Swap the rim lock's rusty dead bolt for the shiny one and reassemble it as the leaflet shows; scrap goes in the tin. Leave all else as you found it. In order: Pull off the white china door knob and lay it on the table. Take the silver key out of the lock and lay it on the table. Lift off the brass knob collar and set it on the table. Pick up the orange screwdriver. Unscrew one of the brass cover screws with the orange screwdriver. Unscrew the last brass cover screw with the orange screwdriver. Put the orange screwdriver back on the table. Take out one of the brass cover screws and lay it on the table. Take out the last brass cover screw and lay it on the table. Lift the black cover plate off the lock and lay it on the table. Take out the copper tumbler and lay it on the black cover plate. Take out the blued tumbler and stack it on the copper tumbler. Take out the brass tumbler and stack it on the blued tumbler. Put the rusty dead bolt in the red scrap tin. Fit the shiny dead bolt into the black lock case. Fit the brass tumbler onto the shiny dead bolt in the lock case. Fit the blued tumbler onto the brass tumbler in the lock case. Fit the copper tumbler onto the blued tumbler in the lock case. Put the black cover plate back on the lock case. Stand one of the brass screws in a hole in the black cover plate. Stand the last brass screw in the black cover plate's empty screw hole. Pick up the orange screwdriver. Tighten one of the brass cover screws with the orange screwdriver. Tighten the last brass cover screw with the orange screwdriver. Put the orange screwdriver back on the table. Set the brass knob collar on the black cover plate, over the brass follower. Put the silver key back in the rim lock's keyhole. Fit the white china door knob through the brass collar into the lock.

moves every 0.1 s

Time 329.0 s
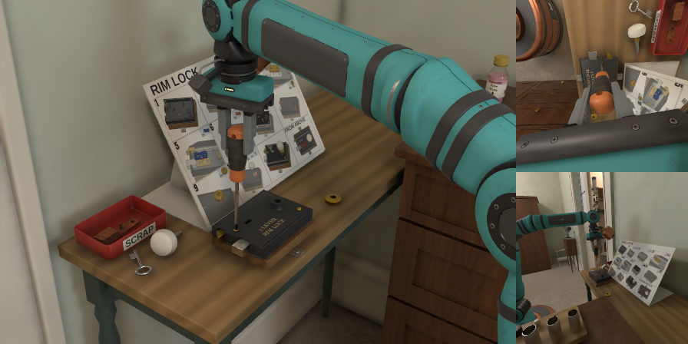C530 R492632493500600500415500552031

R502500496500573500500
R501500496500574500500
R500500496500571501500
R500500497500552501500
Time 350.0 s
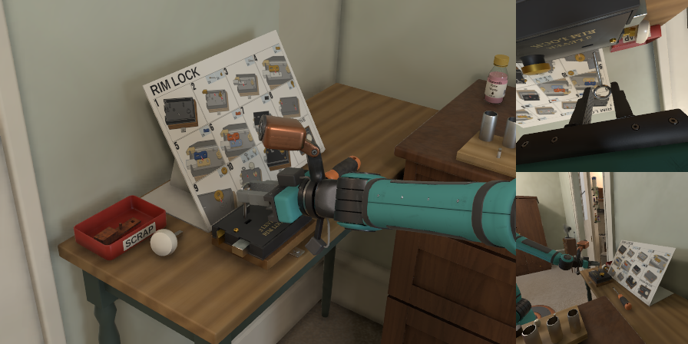C530 R495656498422526557441500419029

hold
R501500499500501500500
hold
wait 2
R500502500
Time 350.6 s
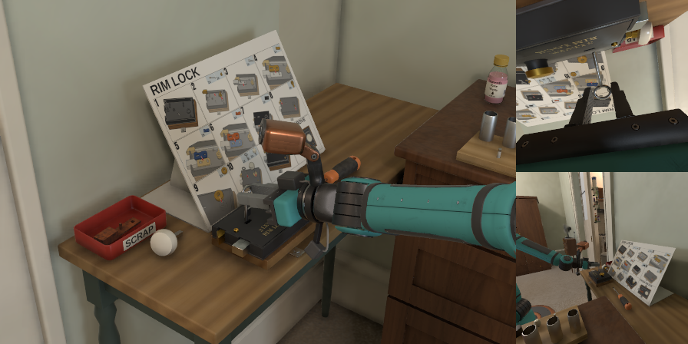C530 R496657498423526558440500420029

R500506500
R500506500
hold
hold
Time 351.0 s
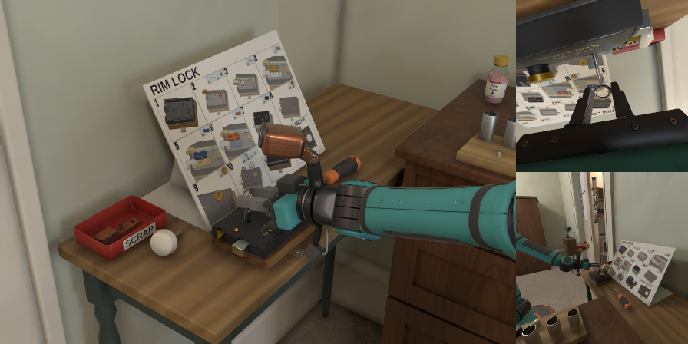C530 R496658499423526558440500420029

hold
R501503499
R500506499
hold
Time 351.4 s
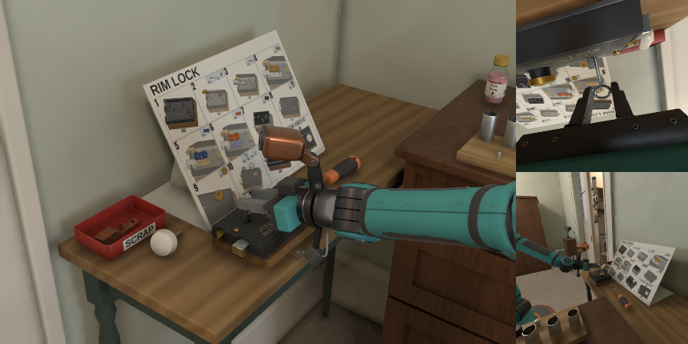C530 R496660499423526558440500420029

R500503499
hold
hold
hold
R501504499
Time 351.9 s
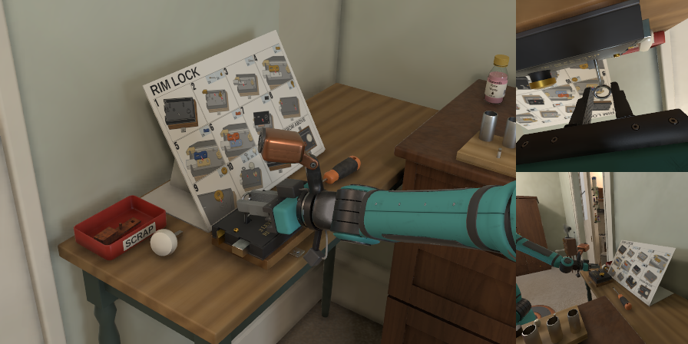C530 R496661498423526558440500420029

R501508499
R501509499
R500505500500500500523
hold
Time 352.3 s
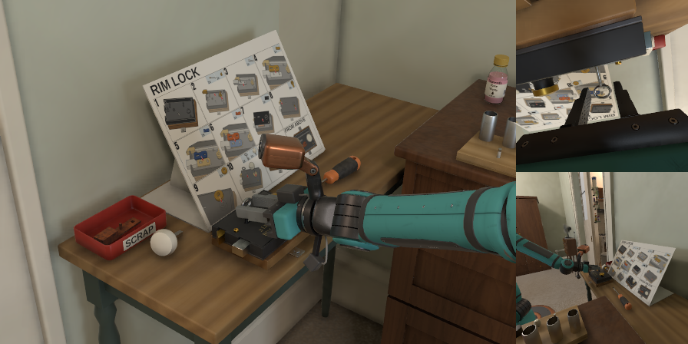C530 R496663499423526558440500420048

hold
hold
R503498497
R511495491
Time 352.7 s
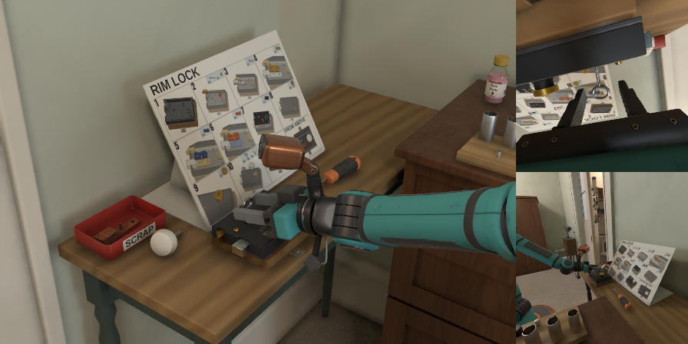C530 R496663498423526558440500420052

R521492482500500500512
R527489475499496498500
R526489470497492494500
R513492470494487490500
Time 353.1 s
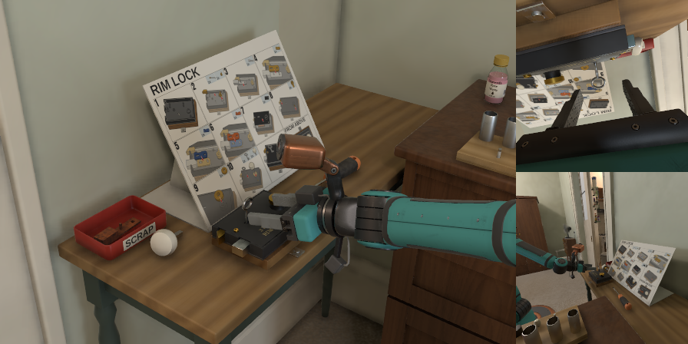C530 R504660491421529554444500417064

R497495471492482486500
R484499477491479483500
R477501482491477481500
R475502487491476479500
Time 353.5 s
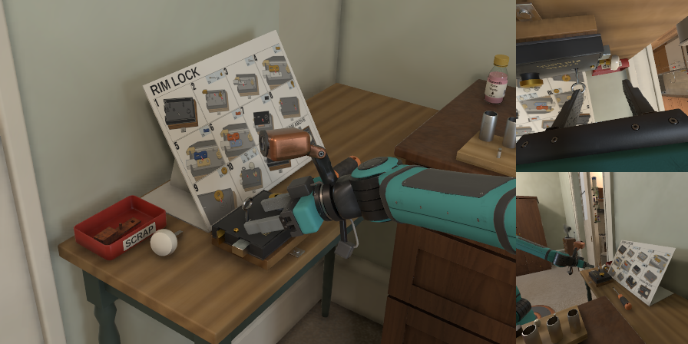C530 R499660483418548531464501407064

R474503490493475478500
R475503493494475478500
R477503495496474477500
R478503496498474477500
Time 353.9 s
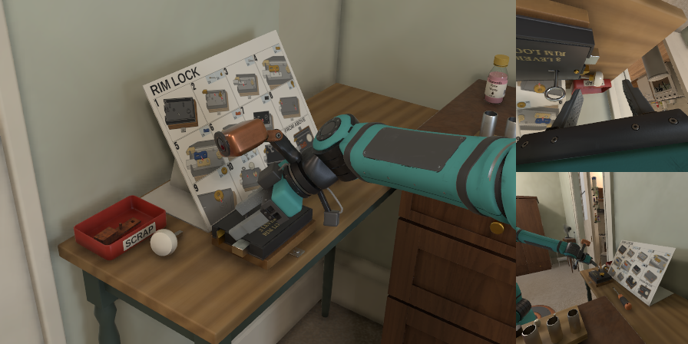C530 R491661481428569506492501400064

R479503497499474477500
R479503498501474477500
R479503500503473477500
R480503501505473477500
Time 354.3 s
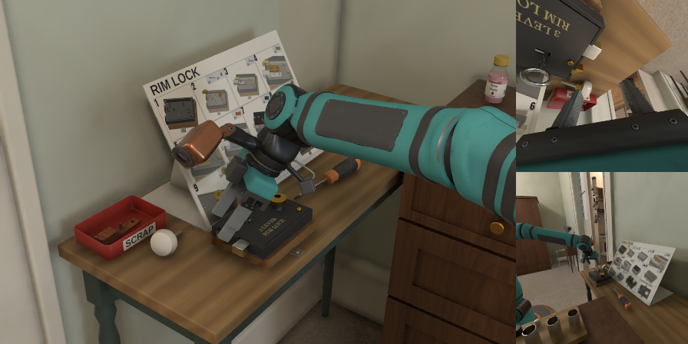C530 R484663481450586489522501402064

R480502503507472477500
R480502504508472477500
R480502505510472478500
R479502507512472479500
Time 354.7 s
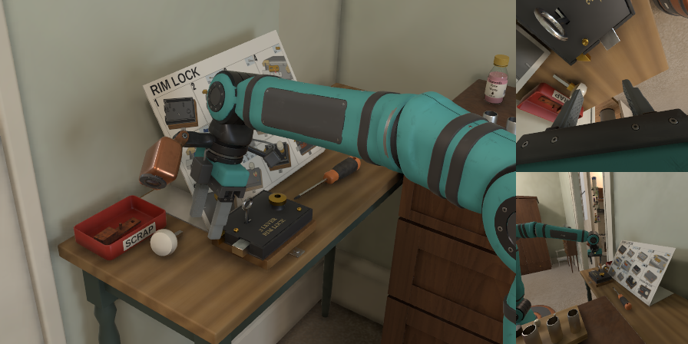C530 R478664482474596486548501412064

R478502508514472480500
R476502511516472481500
R474503512518472482500
R472504514520472483500
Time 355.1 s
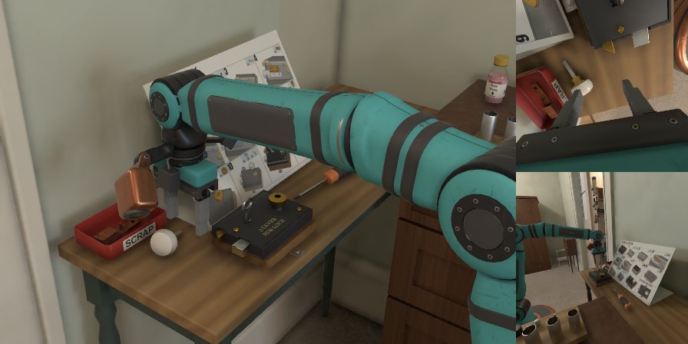C530 R469665486501600502576501435064

R471505515520472485500
R473509515519475488500
R476511513517479491500
R485509508512486494500
